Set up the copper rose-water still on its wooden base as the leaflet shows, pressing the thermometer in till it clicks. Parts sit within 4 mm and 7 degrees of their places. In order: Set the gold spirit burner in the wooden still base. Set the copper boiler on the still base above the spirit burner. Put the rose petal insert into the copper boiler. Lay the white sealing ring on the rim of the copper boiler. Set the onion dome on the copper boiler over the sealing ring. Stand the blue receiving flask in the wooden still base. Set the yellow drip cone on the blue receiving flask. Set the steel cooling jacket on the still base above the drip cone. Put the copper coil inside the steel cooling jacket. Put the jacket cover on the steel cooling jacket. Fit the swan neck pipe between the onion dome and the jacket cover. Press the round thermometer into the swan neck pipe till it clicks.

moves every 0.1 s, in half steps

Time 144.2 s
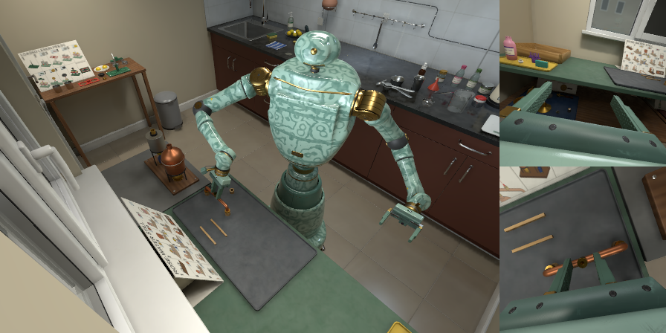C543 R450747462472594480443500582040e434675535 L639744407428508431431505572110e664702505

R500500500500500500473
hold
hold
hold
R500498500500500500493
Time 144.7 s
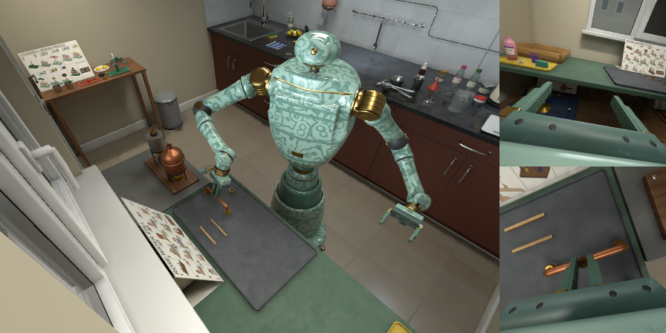C543 R450747462472594480443500582017e434675535 L639744407428508431431505572110e664702505

R500484500500500500493
R500468500
R500454500
R501450502
R501454502
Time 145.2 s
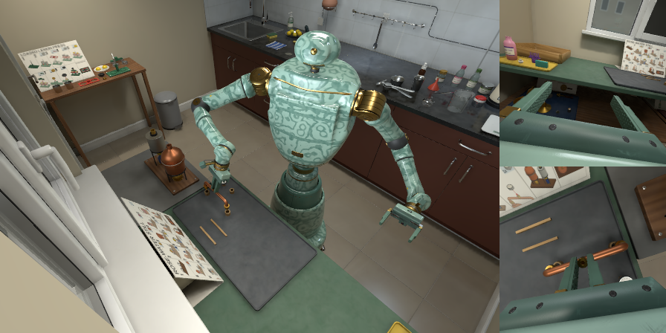C543 R450738462472594480443500582017e432671536 L639744407428508431431505572110e664702505

R500462500
R500478500
hold
R500498500
hold
R498496501
R486480508
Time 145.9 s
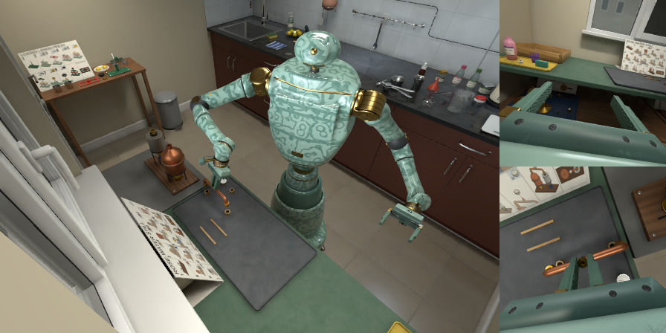C543 R450734462472594480443500582017e431669536 L639744407428508431431505572110e664702505

R472458516
R459438526
R447424530
R443414534
R445414535
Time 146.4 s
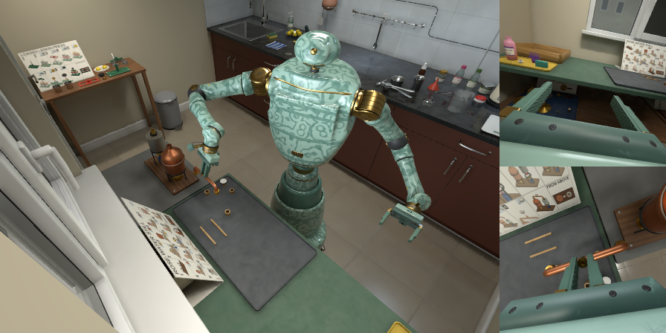C543 R438717468472594480443500582017e428659547 L639744407428508431431505572110e664702505

R443410536
R443412536
R442412539
R444416542
R440420548
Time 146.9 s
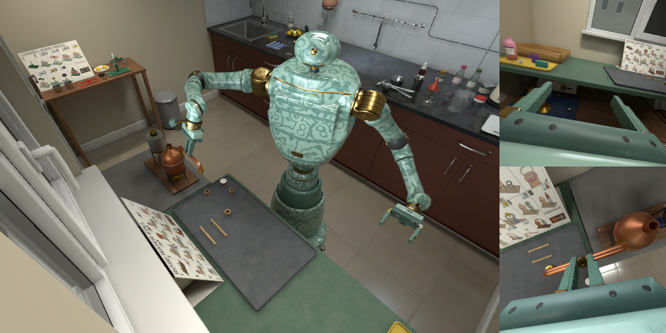C543 R422693479472594480443500582017e428649561 L639744407428508431431505572110e664702505

R436432554
R431454565500498500500
R426474573
R427494580501500502500
R430506583
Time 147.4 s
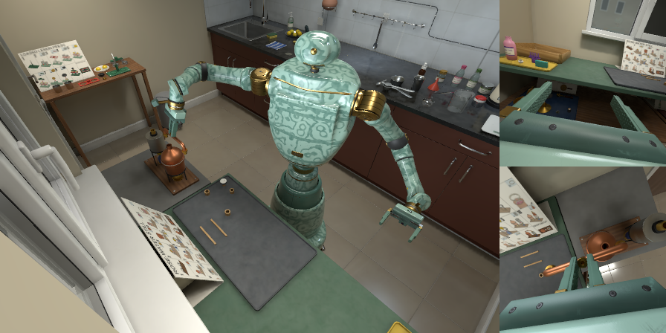C543 R403682496472594480442500581017e433644578 L639744407428508431431505572110e664702505

R435508585
R439506588
R441504589e529494549
R448502584e525502540
R464508560
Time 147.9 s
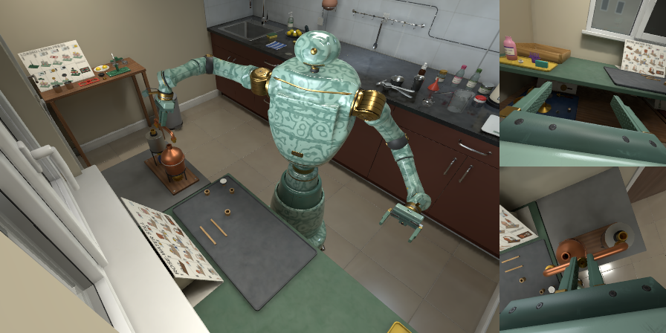C543 R386684519472594480442500581017e440642591 L639744407428508431431505572110e664702505

R481516534
R493512514
hold
R500500500
hold
hold
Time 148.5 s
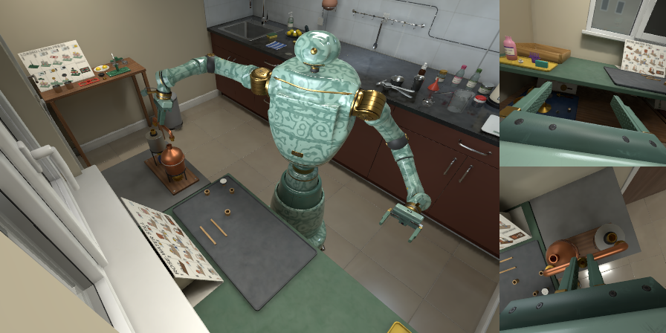C543 R383687524472594480442500581017e442642593 L639744407428508431431505572110e664702505

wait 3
R502498499
hold
R502498499
hold
hold
R487500488
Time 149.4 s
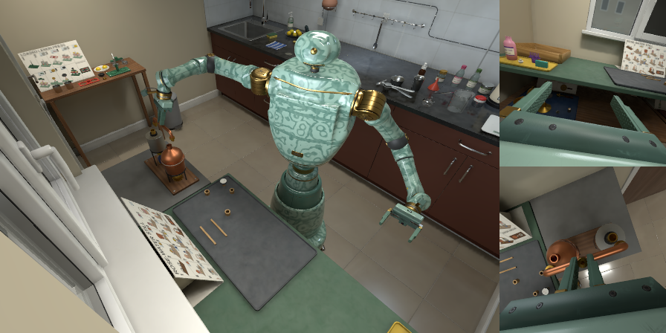C543 R383687523472594480442500581017e442642593 L639744407428508431431505572110e664702505

R473502476501500497500
R476506479
R487510488
R497510497
R501510502
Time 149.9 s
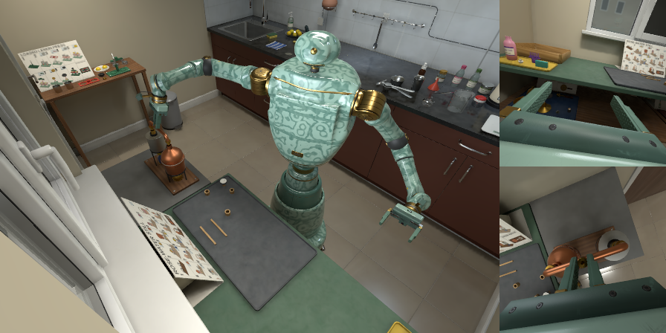C543 R379689520473594481442500581017e438643588 L639744407428508431431505572110e664702505

R501512502
R500516500
R500516500
R502514499
R503508501
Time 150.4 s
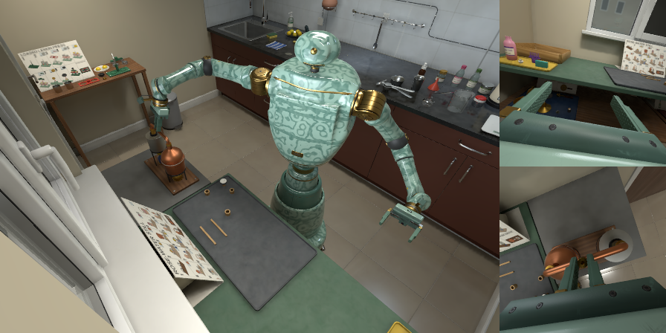C543 R379694520473594481442500581017e438643588 L639744407428508431431505572110e664702505

hold
hold
hold
R500500500500500500515
hold
hold
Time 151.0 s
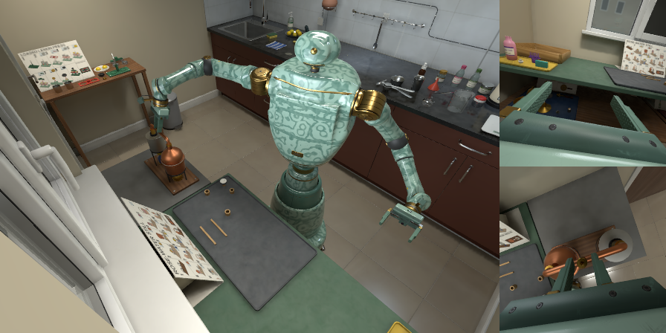C543 R379694520473594481442500582032e438643588 L639744407428508431431505572110e664702505

hold
R502488499
R504464498
R521454487502500499500
R550460469501502497500
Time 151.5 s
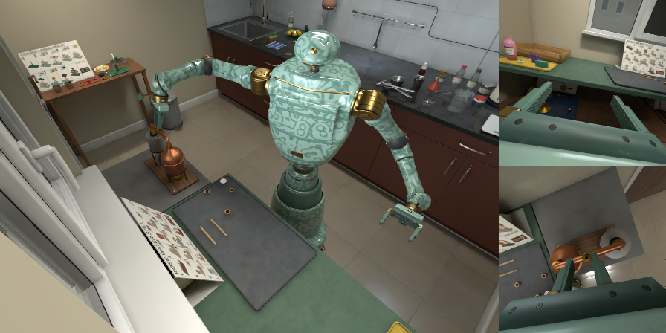C543 R382687518473594481442500582032e438643588 L639744407428508431431505572110e664702505

R574478455503502497506
R586504452503502497500
R589528453502504495515
R588546457502504495500
R582558462
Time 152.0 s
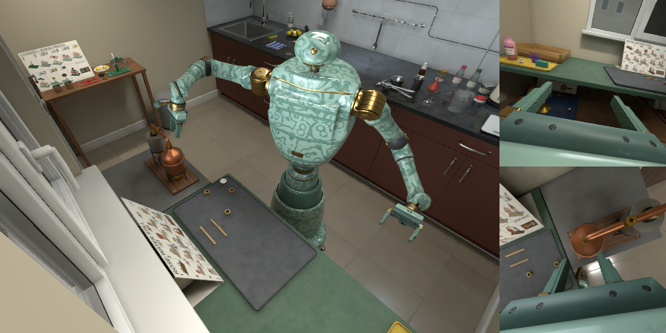C543 R406692506475596484445499583052e437643586 L639744407428508431431505572110e664702505

R576568469500502496500
R571576473502502495500
R567578475
R566580477501502497500
R570580480
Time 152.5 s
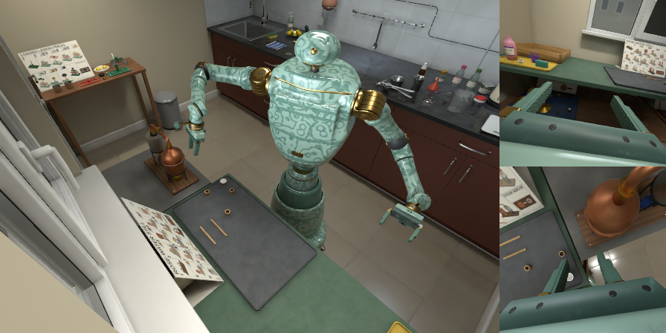C543 R425714499478596486446500584052e434646579 L639744407428508431431505572110e664702505

R570578482501502497500
R569578483500502496500
R569580485500502496500
R570578486501502497500e489538446
R570576486501502497500e491540441
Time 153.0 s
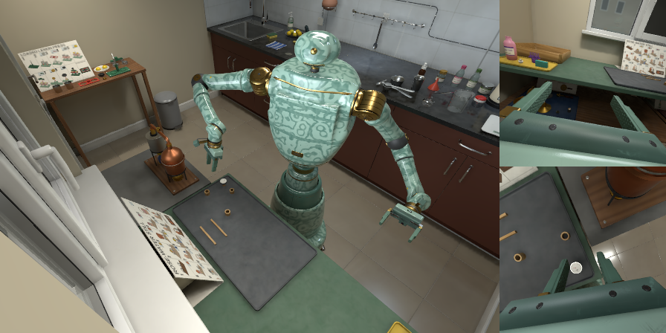C543 R445735495480597488448500586052e430656567 L639744407428508431431505572110e664702505

R566572488501502497500
R557564492
R541544494
R524526496
R510510498
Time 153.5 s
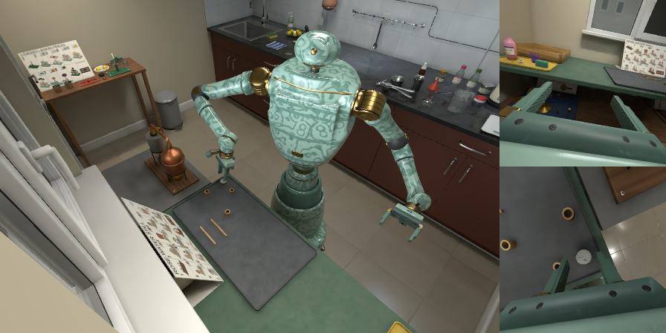C543 R456748493481597488449500586052e430665556 L639744407428508431431505572110e664702505

hold
hold
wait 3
R501498502502502499500
R498498501
R497500499500500500500
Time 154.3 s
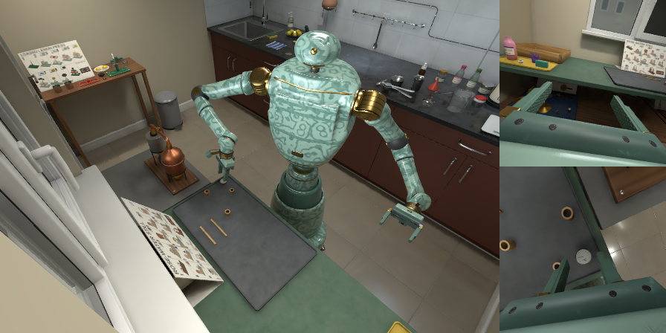C543 R456748493481598489450500586052e430666555 L639744407428508431431505572110e664702505

hold
hold
hold
R501520502
R501540502
R500546500
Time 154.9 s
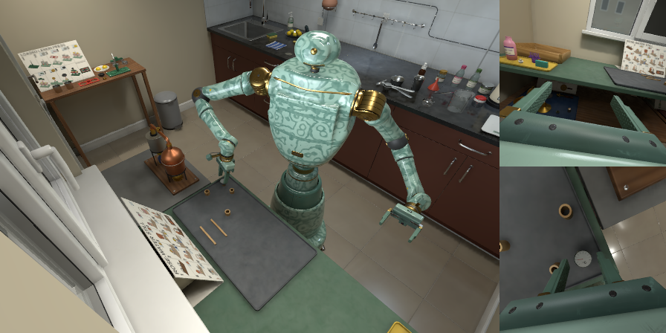C543 R456754493481598489450500586052e430668555 L639744407428508431431505572110e664702505

R500542500
R500532500
R501524502
R500512500
hold
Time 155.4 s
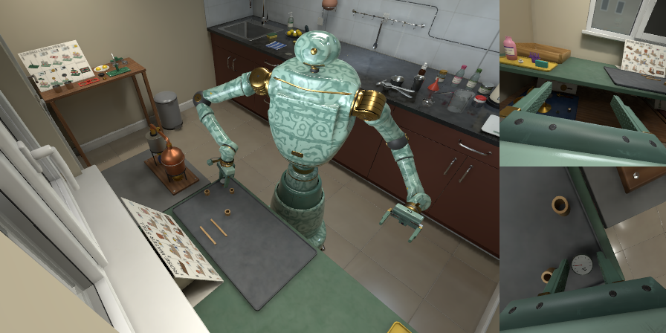C543 R456761493481598489450500586052e432671553 L639744407428508431431505572110e664702505

hold
R501498502500500500474
hold
R500500500
hold
R500498500
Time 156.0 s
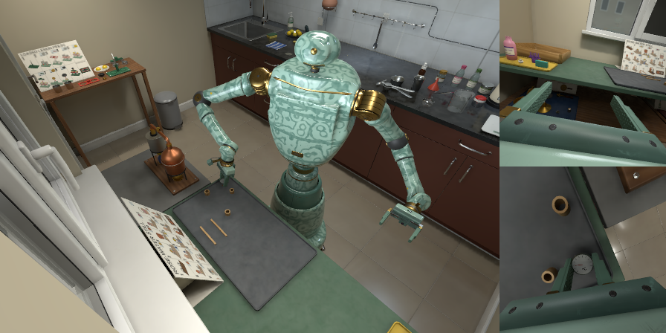C543 R456761493481598489450500586034e432671553 L639744407428508431431505572110e664702505

R500484500
R500468500
R500456500
R500450500
R500454500
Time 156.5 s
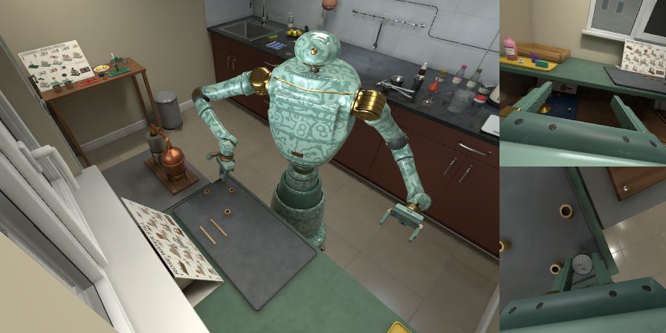C543 R456750493481598489450500586034e430667555 L639744407428508431431505572110e664702505

R500464500500500500500
R500480500
hold
hold
hold
hold
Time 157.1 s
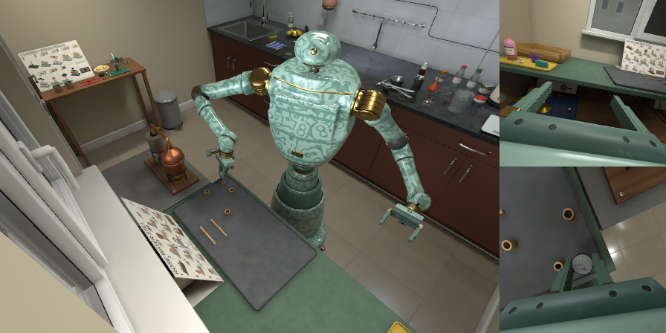C543 R456747493481598489449500586034e430665556 L639744407428508431431505572110e664702505

R486482503
R469464508
R453446513
R441434513
R437428515
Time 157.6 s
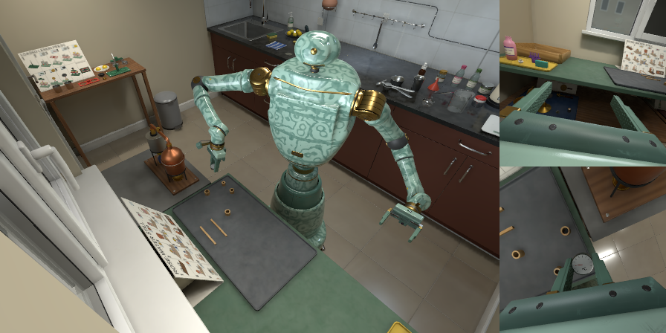C543 R445734496481598489449500586034e430657565 L639744407428508431431505572110e664702505

R433426516
R432424519
R432424519
R432426519500500500500
R435428520
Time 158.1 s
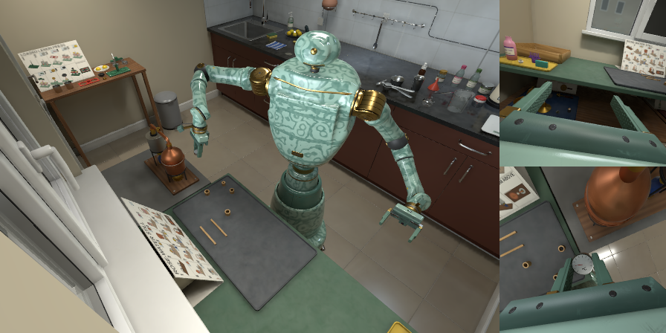C543 R426714500481598489449500586034e433647577 L639744407428508431431505572110e664702505

R434424523
R434424523
R432426524
R433430525
R428438529
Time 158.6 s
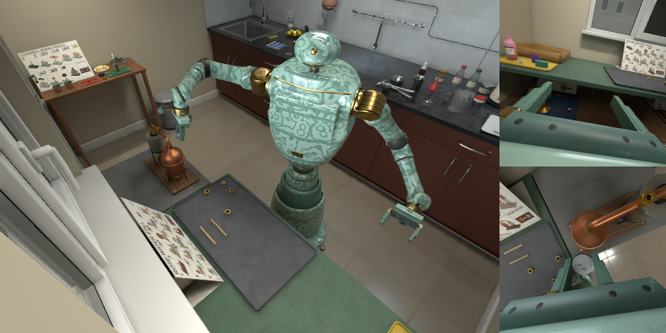C543 R407694506482598489449500586034e436643583 L639744407428508431431505572110e664702505

R421448534
R419462535
R423476534
R438488528
R460494518
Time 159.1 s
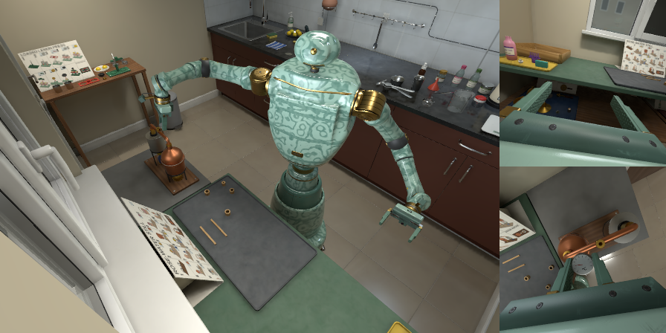C543 R388686515482598489449500586034e435643583 L639744407428508431431505572110e664702505

R480498510
hold
R500500500
hold
hold
R487500510
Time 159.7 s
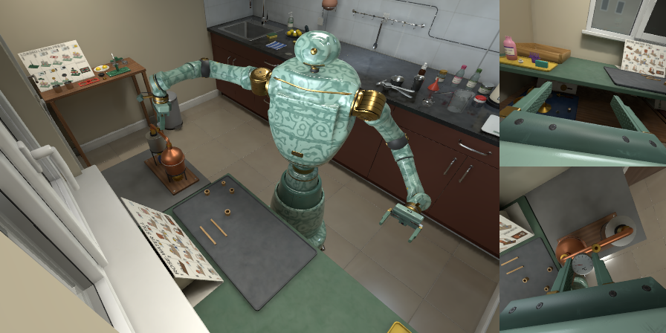C543 R386686515481598489449500586034e435643582 L639744407428508431431505572110e664702505

R473502518
R470504521
R473506518500500500500
R483506511
R493506505
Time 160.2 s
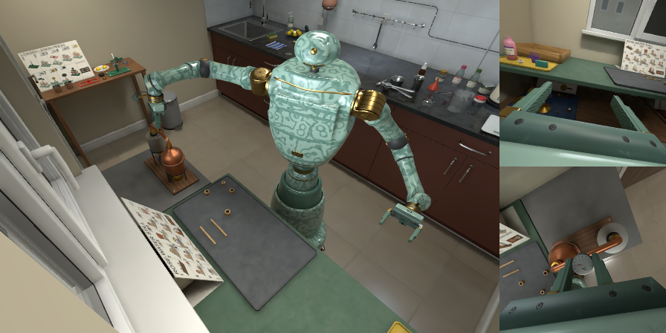C543 R379688519482598489449500586034e435643582 L639744407428508431431505572110e664702505

R499510503
R501514502
R500516500
R500514500
hold
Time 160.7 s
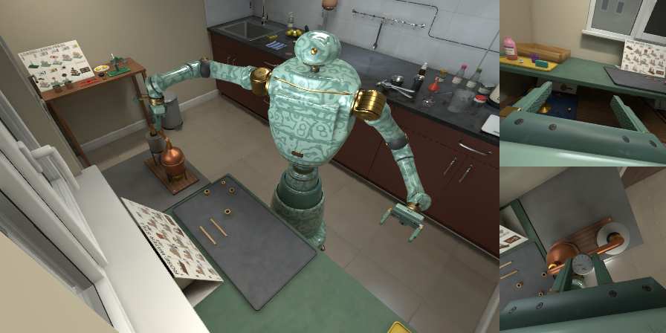C543 R379691520481598489449500586034e435643583 L639744407428508431431505572110e664702505

hold
R500506500
hold
R500508500
R499520498
R497530499
R497526499
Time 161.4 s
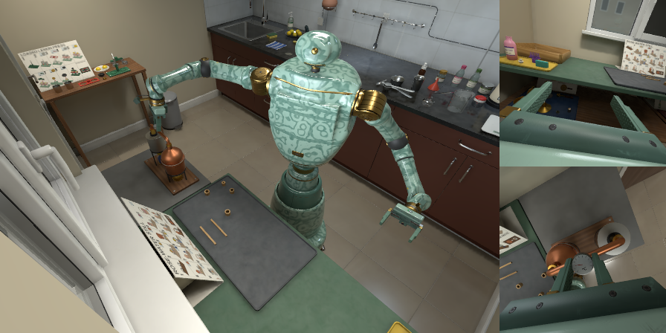C543 R379692520480597488449500586034e435643583 L640744407428507431431505572110e664702505

R497526499
hold
hold
hold
R500510500
R500502500
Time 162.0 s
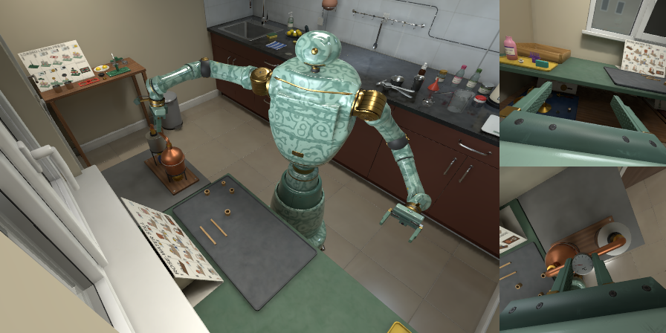C543 R379693520481597488449500586034e435643583 L640744407428508431431505572110e664702505

R500498500
R500494500
hold
hold
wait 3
R503500501
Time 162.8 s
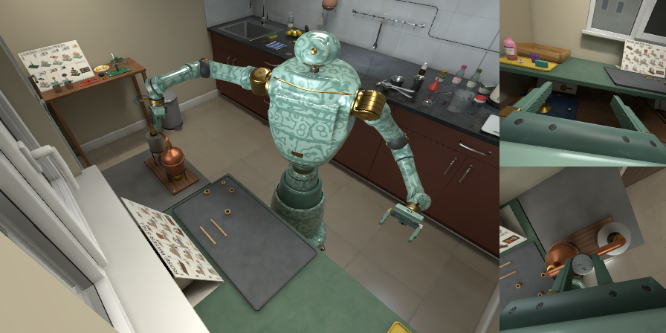C543 R379692520481598489449500586034e435643582 L639744407428508431431505572110e664702505

R503502501500500500526
hold
hold
R500500500
R500496500500500500509
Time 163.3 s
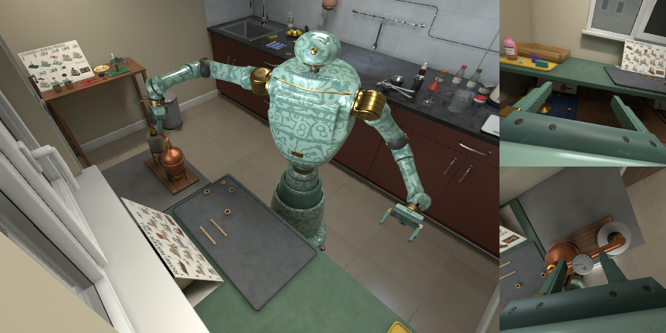C543 R379693520481598489449500586060e435643583 L639744407428508431431505572110e664702505

R500476500
R503454501500500500516
R524438505
R547432509500500500511
R573450515
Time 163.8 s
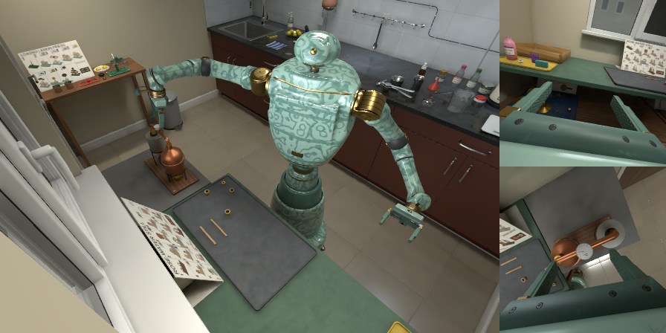C543 R384680521481598489449500586096e437642585 L639744407428508431431505572110e664702505

R594474520499500498510
R599488520
R592490519501500497504e537488548
R573492514e526496532
R551496509
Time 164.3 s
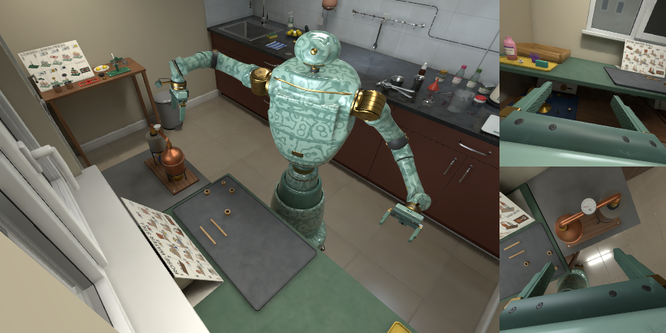C543 R408675526481598489449500586110e446638598 L639744407428508431431505572110e664702505

R526500505
R510500503
hold
R500500500
hold
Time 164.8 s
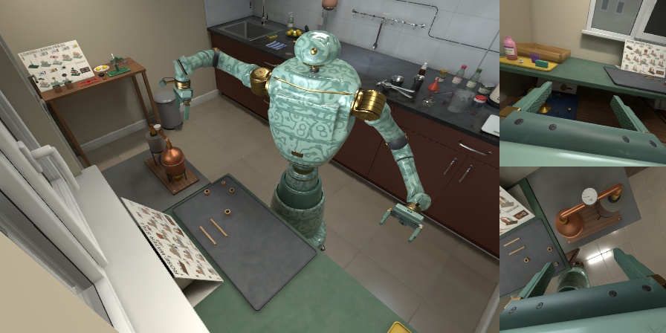C543 R411675527482598489449500586110e447637599 L639744407428508431431505572110e664702505

hold
hold
hold
hold
hold
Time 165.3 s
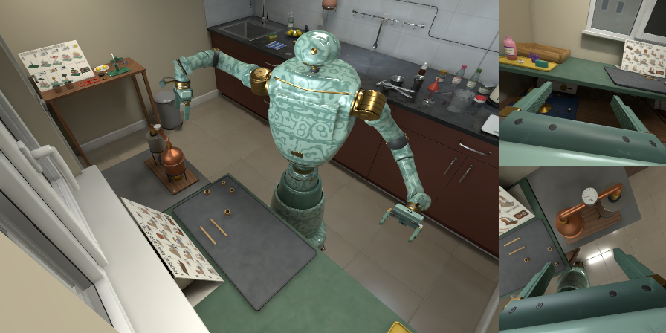C543 R411675527482598489449500586110e447637599 L639744407428508431431505572110e664702505

done
